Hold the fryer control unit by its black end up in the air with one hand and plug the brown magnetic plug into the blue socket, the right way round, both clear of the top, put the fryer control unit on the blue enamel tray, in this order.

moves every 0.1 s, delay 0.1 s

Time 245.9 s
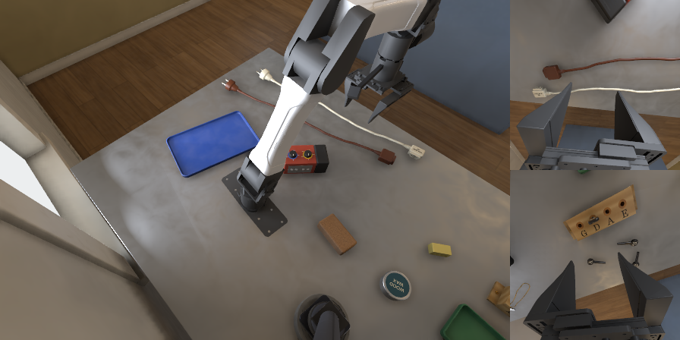C558 R656631257497600498438500579075 L566632375499600498439501580075

hold
L502500499500502499500
L504501497500505498500
L507502495500509496500
L509503492499513494500
L512503490499517492500
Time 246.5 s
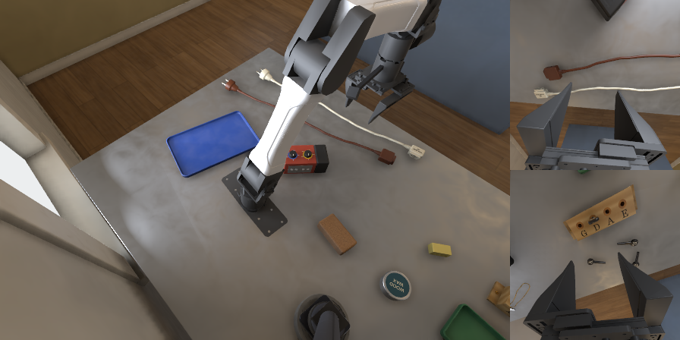C558 R656631257497600498438500579075 L568633375501600498444502583075

L513502490500518491500
L513502490500518491500
L512503490500518492500
L512504490500519492500
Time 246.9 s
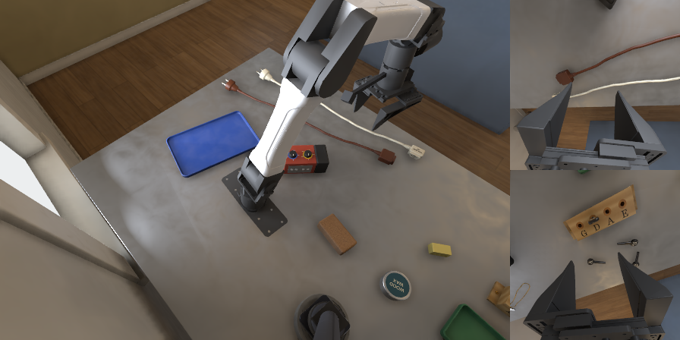C558 R656631257497600498438500579075 L572635371510599496465507593075

L512504489500519491494
L513504489500519491500
L513504489501519491491
L514504489501519491500
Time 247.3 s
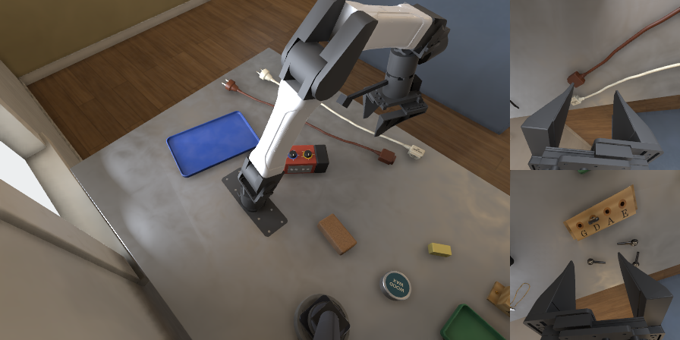C558 R656631257497600498438500579075 L576638368517598493486509599069

L513505488500519491500
L512504489500518491500
L511504488501519491500
L511504488501519491500
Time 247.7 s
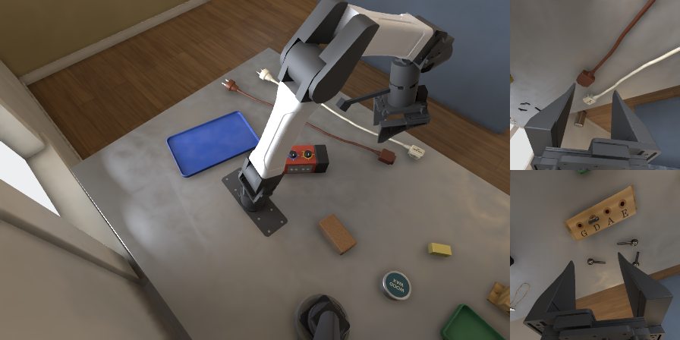C558 R656631257497600498438500579075 L582641364526596488515509598064

L512504487501519491500
L512503487501518491500
L511503487501517491500
L509503489501515492500
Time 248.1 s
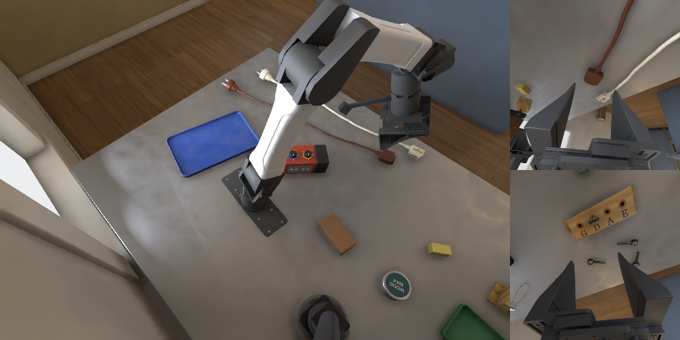C558 R656631257497600498438500579075 L586643360532593482539504592064

L507501491501511494500
L505499494500507496500
L503498496
hold
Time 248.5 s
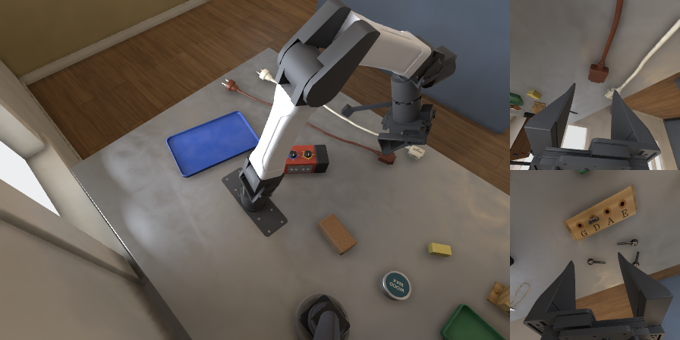C558 R656631257497600498438500579075 L589645358535591478552501585064

hold
L502505498501501500500
L503511498
L504518498502500501500
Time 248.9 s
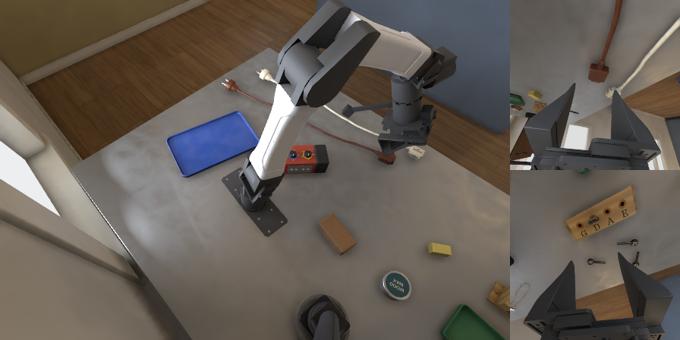C558 R656631257497600498438500579075 L589645358536591478553500585064

L505523498502500501500
L504526497
L502525497
L501521497
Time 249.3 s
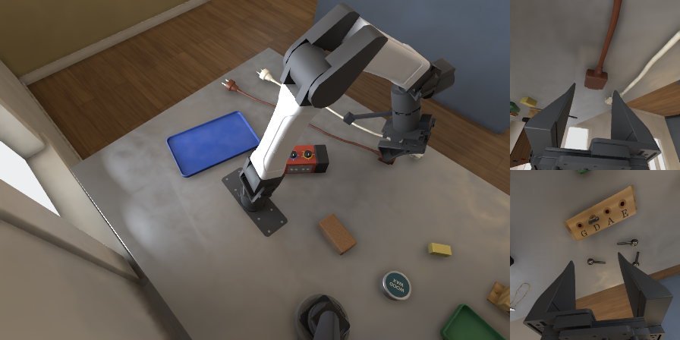C558 R656631257497600498438500579075 L591652357536591480553498585064

L501517497
L501513497
L499510498
hold
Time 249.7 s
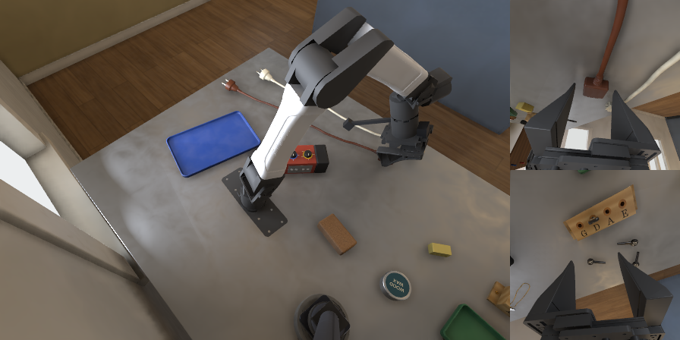C558 R656631257497600498438500579075 L593657356536591480553497585064

hold
hold
L498506499500500502460
L498506499500500502460
L499506499500500501460
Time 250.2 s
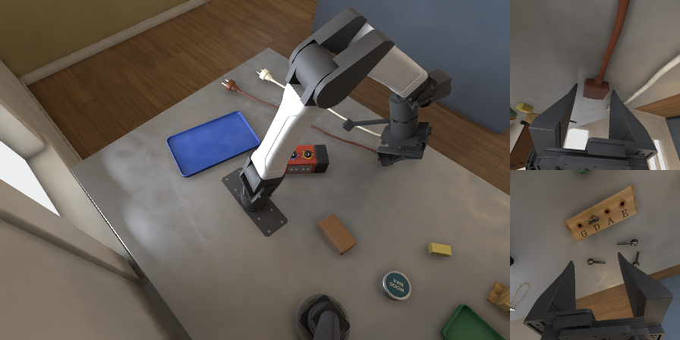C558 R656631257497600498438500579075 L592657356536591480553498585047

L499505499500500501464
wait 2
L500500499501500501500
L501491500501500499500
L502482500
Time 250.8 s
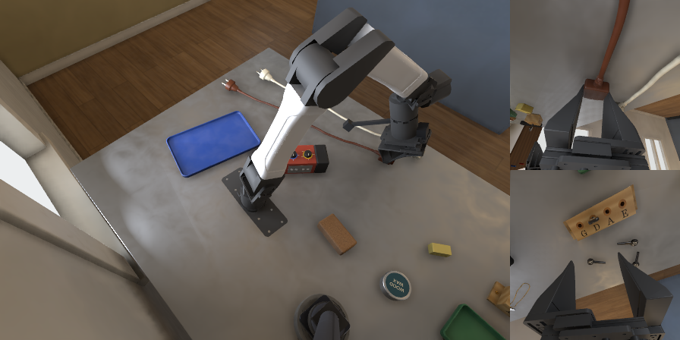C558 R656631257497600498438500579075 L592657356536591480553498585035

L504473500501500498500
L506470501
L506473501
L505480500
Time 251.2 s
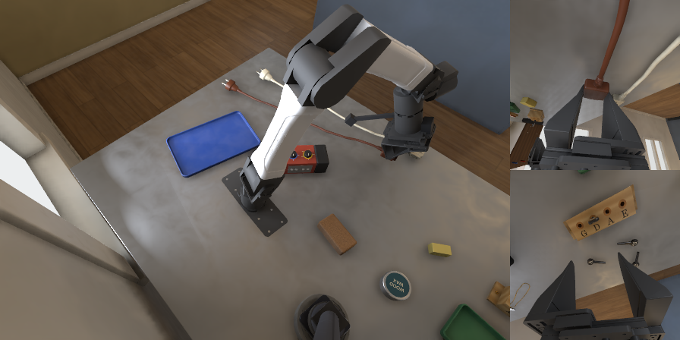C558 R656631257497600498438500579075 L592651356536591480553498584035

L504487500
hold
hold
L512493492501501498500
L521494483500502499500
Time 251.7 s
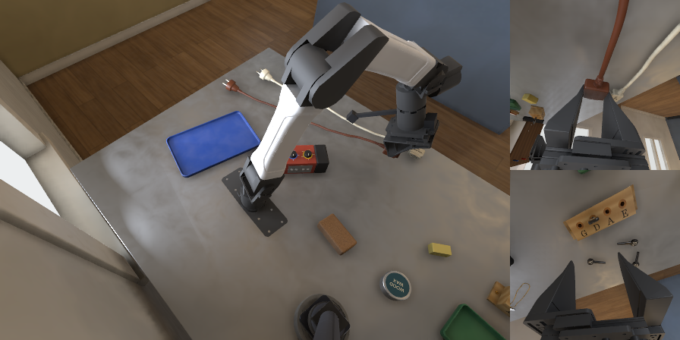C558 R656631257497600498438500579075 L592649356536591480553498585035

L532495471500503500500
L538497463500503501500
L539500457499503501500
L539502454499503501500
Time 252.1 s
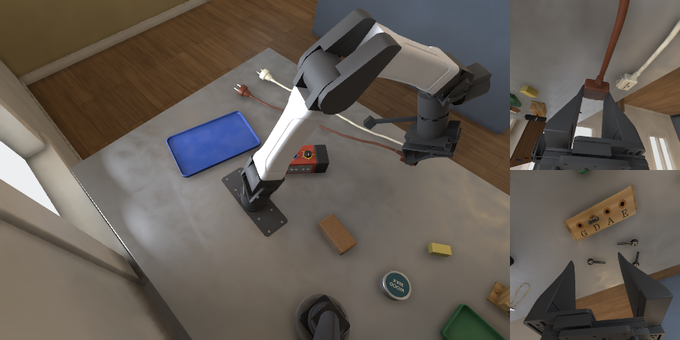C558 R656631257497600498438500579075 L601647348536591479556497583035

L537503452500503500500
L536503450500503499500
L534505449500503499500
L533509451500503499500
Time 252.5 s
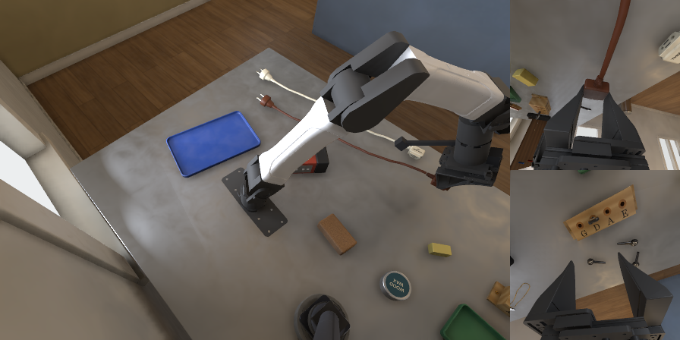C558 R656631257497600498438500579075 L617647329535590476560498580035

L526514462
L517519476500501499500
L507522486500501500500
L502523494501500501500
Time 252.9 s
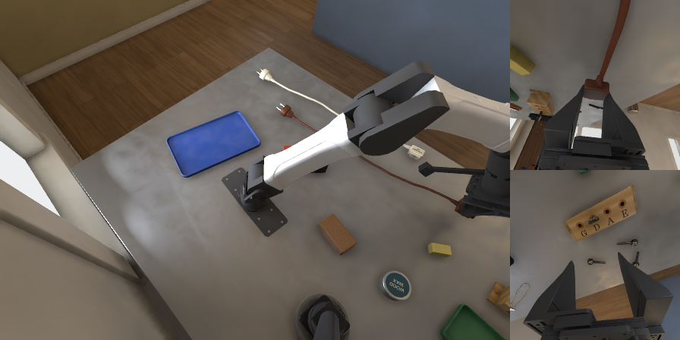C558 R656631257497600498438500579075 L627651314536590475562497578035

L499520499
L498515500
L497512499
L496511500500500502525
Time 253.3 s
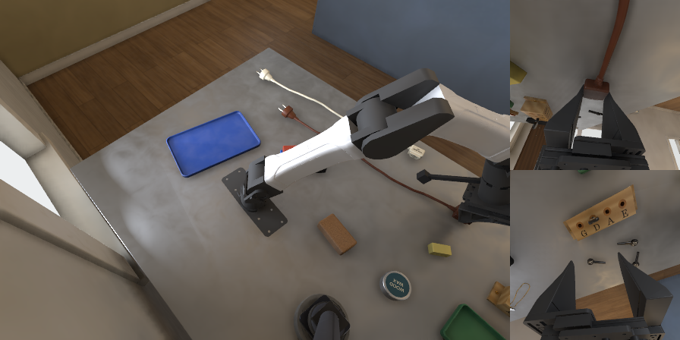C558 R656631257497600498438500579075 L628656313536590475562497578035

hold
hold
hold
L493509498
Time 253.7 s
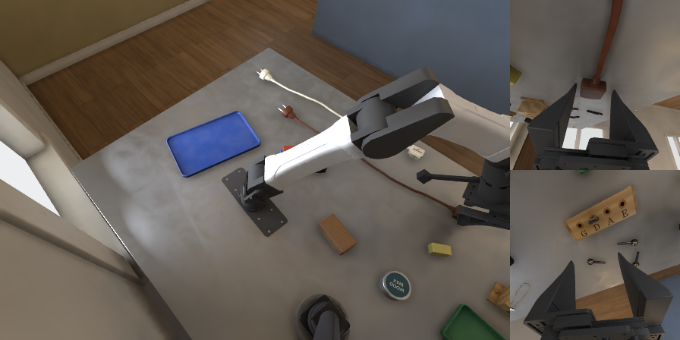C558 R656631257497600498438500579075 L629656313538589476562495578060

L493496500499500503500
L493481502499500501500
L493467502
L496456503
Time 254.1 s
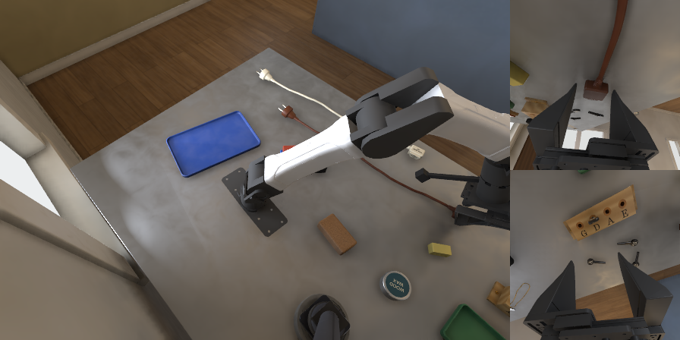C558 R656631257497600498438500579075 L627655314534591476562498579060

L499455504
L500461504
L501474503
hold
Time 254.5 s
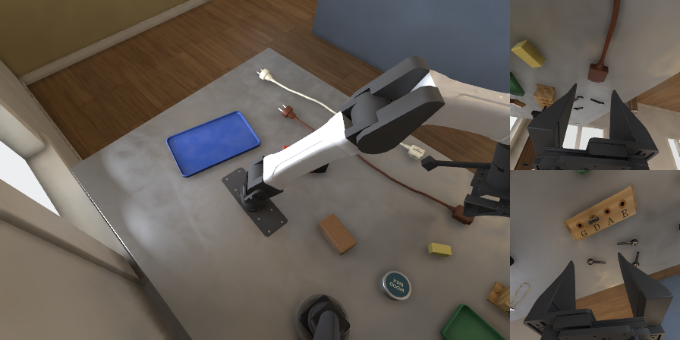C558 R656631257497600498438500579075 L625643315535590476562497579060

hold
hold
R499503507500503500500 L494493506500499500500
R498506515501506499500 L486494512500496502500
R495509524501511499500 L476492519501494504500
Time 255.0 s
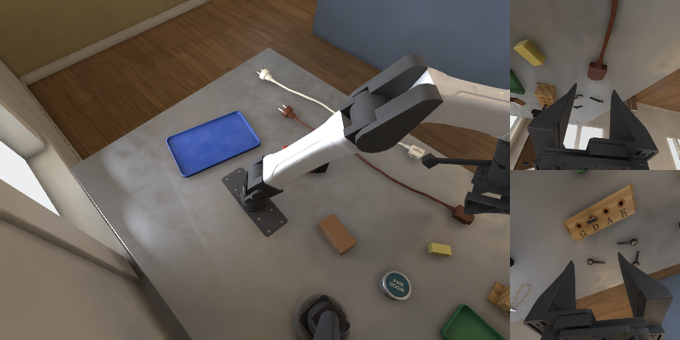C558 R655631258497600498439499579075 L625643316535590476561497579060

R492511532501515499500 L468490524502492506500
R489514537501518500500 L462488528502490507500
R488514538502519499500 L460489530502490507500
R488513538502520499500 L458489530502490507500
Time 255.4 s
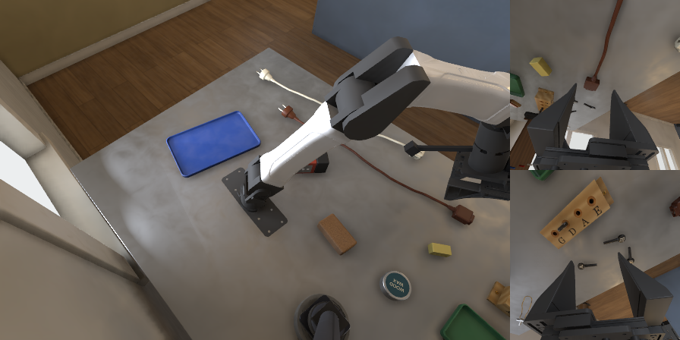C558 R652635268498600500455500589075 L614641324531593481554500584060

R487512538501521499500 L457489529502489508500
R485512537501521501500 L455490527502489507500
R485511536501520500495 L455492525503489507507
R484509535501520500500 L454493523503489507500
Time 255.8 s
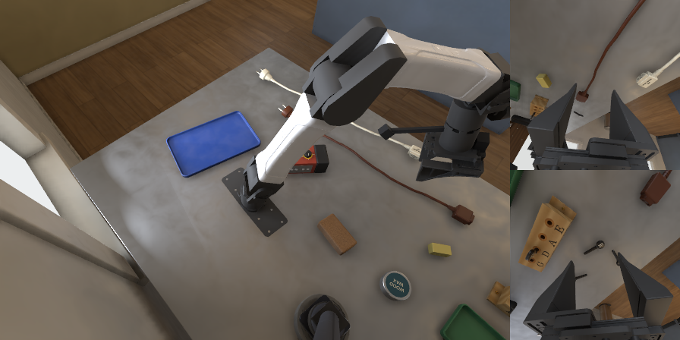C558 R646639283499600501485498599075 L596637336522597487540503592060

R483508535501520500494 L455493522502489507513
R483508535500520500500 L452493521502489507500
R484507533500520500500 L452492519503489506500
R483507531499520500500 L450493517503488506500
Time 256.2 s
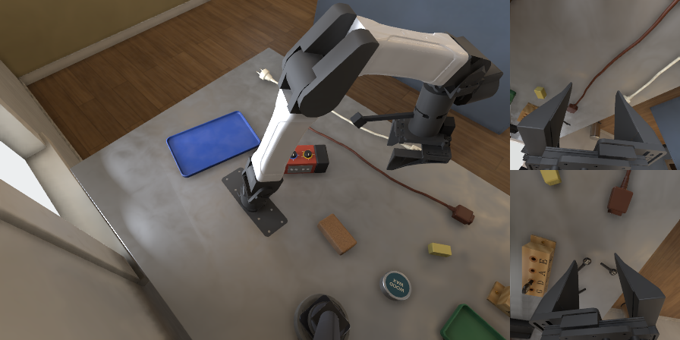C558 R640642296500600502513498599064 L579635344515599493526503596075

R482507529498520500500 L451494515502488506500
R481507529498520500500 L451496512502488507500
R480507527499520500500 L451497510502489507500
R480506525499519500500 L453497508502489506500
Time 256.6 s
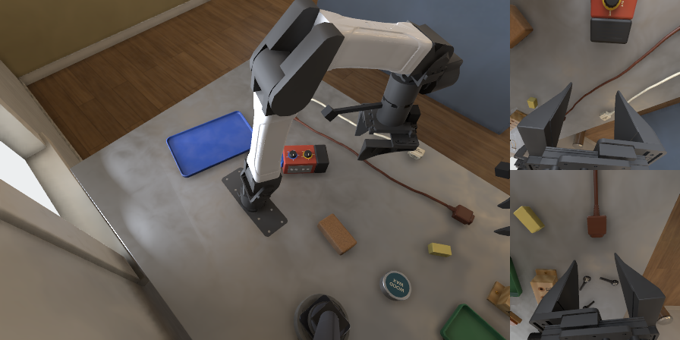C558 R632643307500600501539499592064 L561634350507600497511502599075

R482505523498518499500 L456498507503490506500
R486504519498514499500 L466499505502492505500
R490504512499510500500 L476500503501494503500
R495504506 L486500502
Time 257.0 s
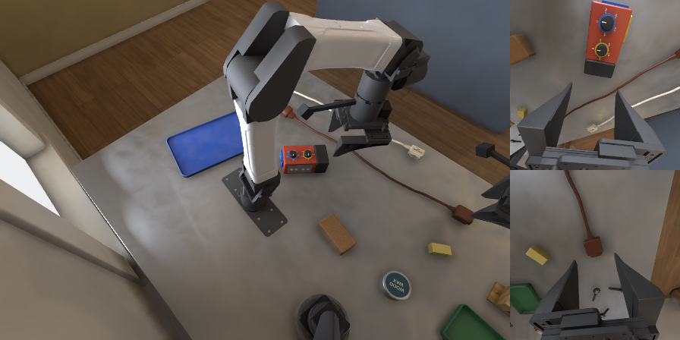C558 R626644314500600500559500581064 L546633352500600500500500600075

R498504503499502500500 L492500500501498501500
L496500500
hold
L497501500
R498507501499498500500 L497506501500500501500
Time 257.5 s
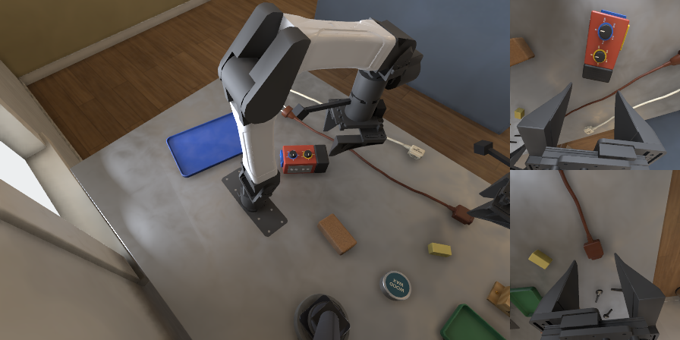C558 R625644315500600500561500579064 L544633352500600500498500600075

R498512501497495500500 L497511502
R497519500496493500500 L497517503501500502500
R497525499495492500500 L497522503
R497528498495494500500 L497523502500500502500
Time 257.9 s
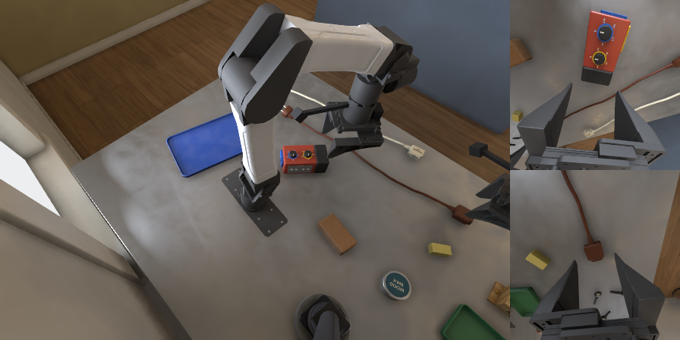C558 R625646315500600498558501581064 L544636353499600500498500600075

R498530498496496500500 L497523502
R499527497 L497523501
R499523497 L497523501
R498517498 L497521501
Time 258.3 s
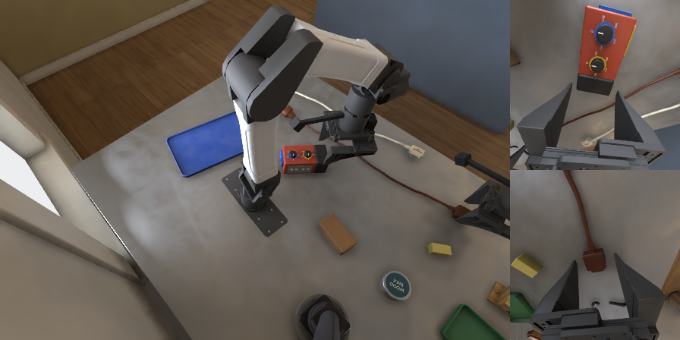C558 R625656315501600494553504585064 L543645353499600501498499600075

R499513498 L497518501
R499510497 L497513500
L497509501
L498506501
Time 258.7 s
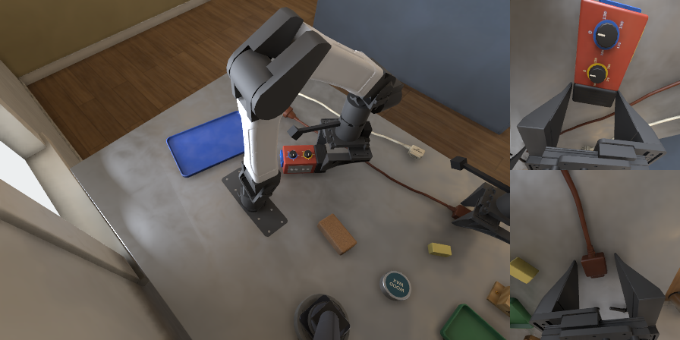C558 R625658315501600494553504585064 L543651353498600501498499600075

hold
hold
R499508497498499500460 L497503500500500501460
R499508497498499500460 L498503500500500501460
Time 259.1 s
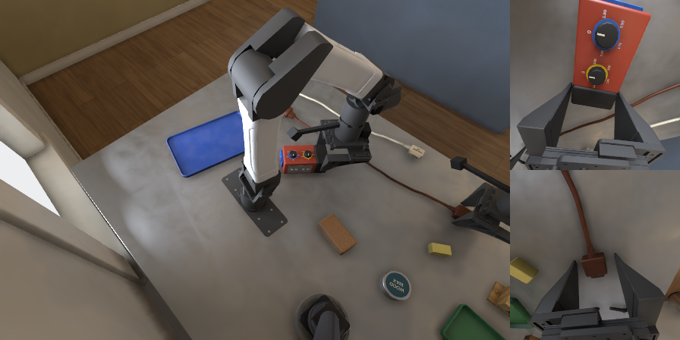C558 R625658315501600494553504585064 L543652353499600501498499600075

R498508497498499500460 L498502502500500501460
R498508497498499501464 L498502502501500501490
R498506497 L498500502501500501490
R498497499499499500500 L499491502501500501490
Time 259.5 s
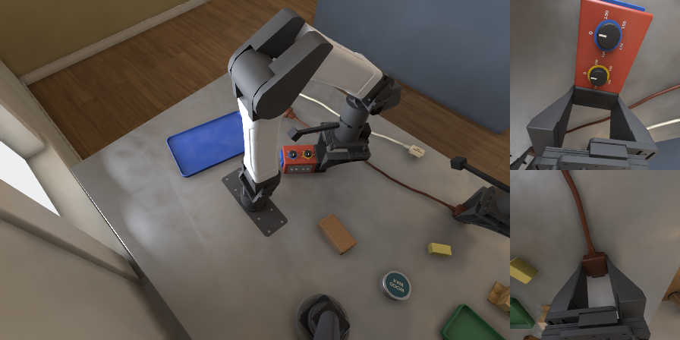C558 R625658315501600495553504585035 L543652353498600500498500600061

R499486501500499499500 L499479503502500500500
R500477502 L499466504502500500500
R500472503502500499500 L498457503
R500474503 L497460502
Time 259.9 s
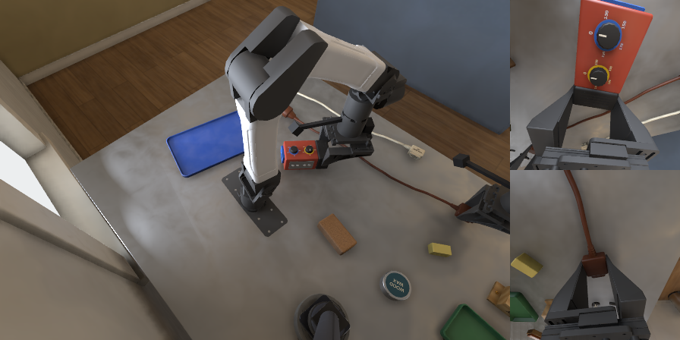C558 R625654315501600493552505585035 L543645353498600500498500600061

R500478502 L495469501502500501500
R501483502502499499500 L494481501
hold
L496491501
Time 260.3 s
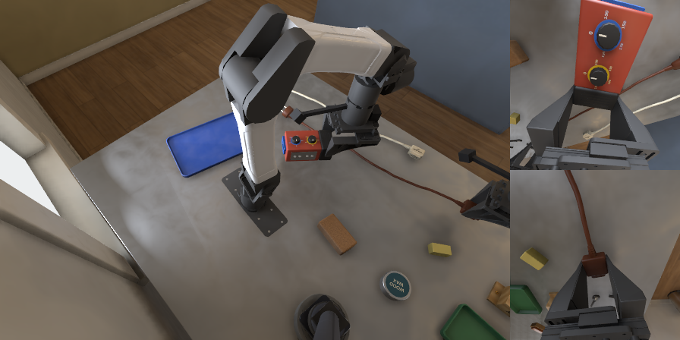C558 R625650314501600493552506585035 L543637353498600500498500600061

R500490503
hold
L497492502
R498491503503499500500 L501492501501497498500
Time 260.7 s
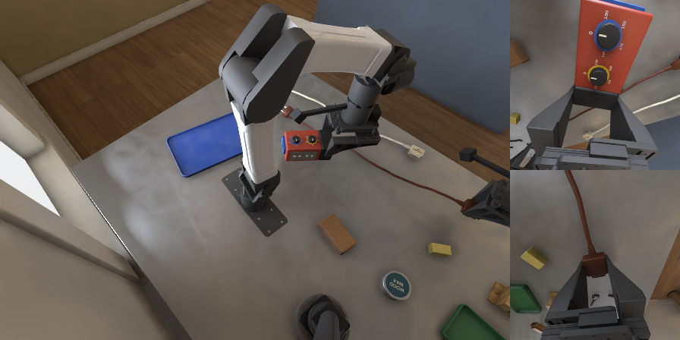C558 R625650315501600493552506585035 L543637353498600500498500600061

R496491504505499500500 L506492500500494495500
R494491505507497500500 L513491498498491491500
R491490505508496501500 L518489498496488488500
R490489506509495501500 L521487498495486487500
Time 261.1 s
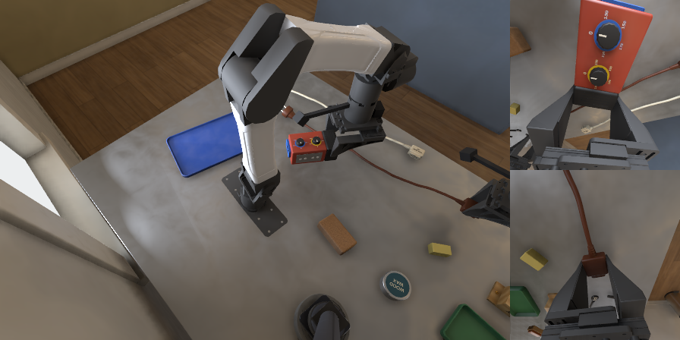C558 R624649315501600497551502586035 L547636352506600498490503599061

R489489506510495501500 L523486498494485486500
R489488507511495501500 L524484498494485485500
R488488507511495501500 L526482498493485484500
R487488507512494501500 L528479498492486484500
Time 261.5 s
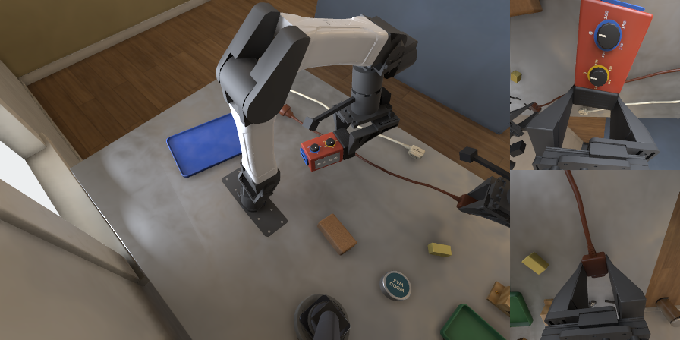C558 R621647317500600509546493588035 L556634352524597493473514595061

R486488506512494501500 L529477499491487483500
R486488506512494501500 L530475500491487483500
R486488506512493501500 L531475500490487482500
R485488506513493501500 L532474501489488482500
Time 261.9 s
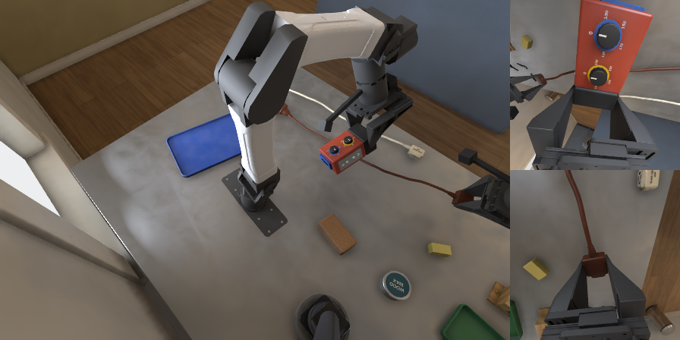C558 R617645319498598521540481590035 L566629352542590488461530587061

R484488506514493501500 L533474501489489482500
R483488506515493501500 L533471501488490482500
R483487506515492501500 L532469501487491482500
R481486506516491501500 L532467501486492481500
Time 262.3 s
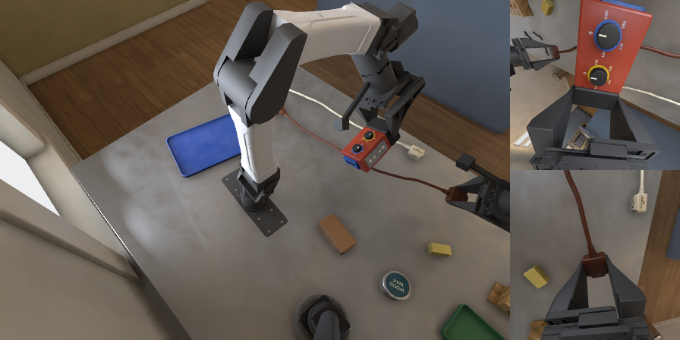C558 R612644320495593536533467588035 L576623352560578484456549576061

R480485506517491501500 L532466501485493481500
R478485504517491501500 L530466500484494482500
R478483503518490501500 L527468499484496483500
R476483503519489501500 L526467498484497482500
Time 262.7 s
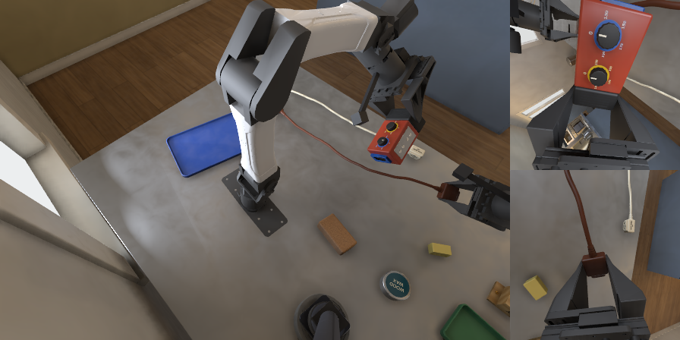C558 R606641322490584553525451583035 L586615353575562479460569561061

R475482503520489500500 L524468496483499482500
R473482501520488500500 L520470495482501483500
R473481498520488501500 L517474494483503485500
R472481496520487501500 L514477493484505487500
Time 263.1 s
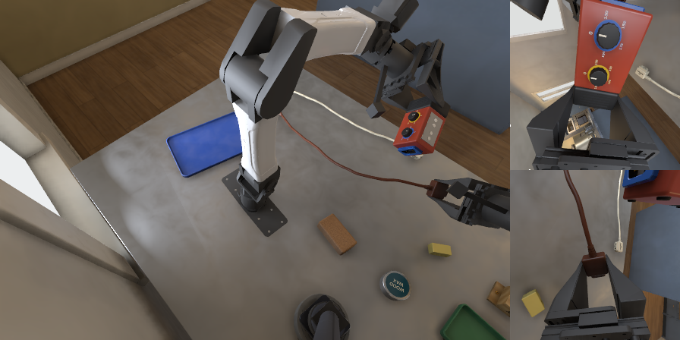C558 R597636322481570569514432572035 L594607354586543473472585545061

R472480495520487501500 L512480490484506488500
R472479493520487501500 L509484488485508489500
R471479491520487501500 L506487485486509490500
R470480488519486500500 L504491484487510492500
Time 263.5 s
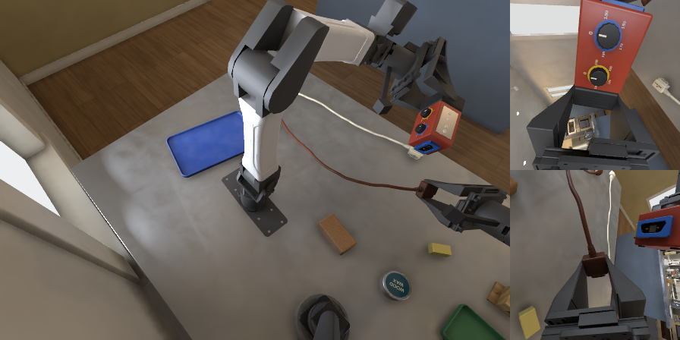C558 R588631320469551580506417555035 L599604352589526463485594530061

R471480486519486500500 L502495482488510493500
R471480484519486500500 L499499480488511494500
R471480482519486501500 L497502478489511496500
R471480480518485501500 L495505477490512497500
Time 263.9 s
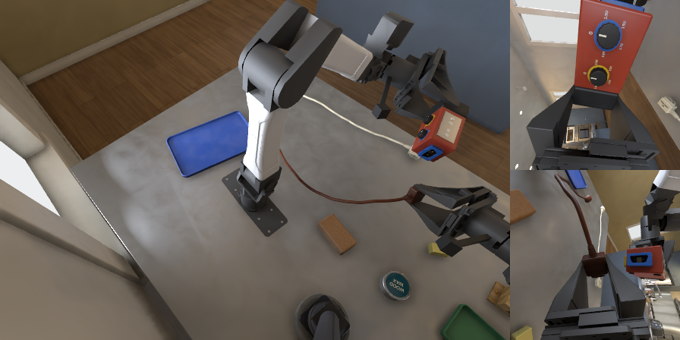C558 R578626315456532584498406535035 L601605347586515452494598518061

R471481477517485501500 L493508476490512497500
R472483474517485500500 L490511474490512498500
R473485472517485500500 L488514471491511499500
R477488474515486500500 L486515471492511500500
